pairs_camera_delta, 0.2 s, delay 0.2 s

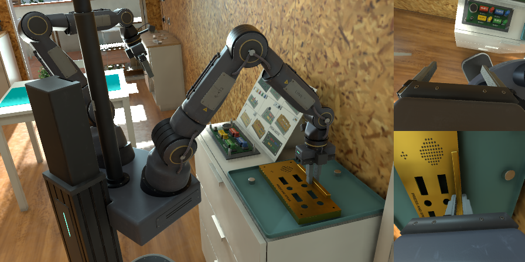R 371 154 1118, 6 90 42, 97 -15 17, 13. L -200 -245 1418, 35 80 49, 31 39 -87, 110. Base. Camera 1493, -7 -90 -43

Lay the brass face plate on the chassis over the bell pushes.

R: position x=-6 y=-9 z=-8 rotation rx=-0.1 ry=-0.7 rz=-0.3 grip=-13 | L: position x=+1 y=+0 z=+0 | base forward=+0 left=+0 turn_left=+0.0
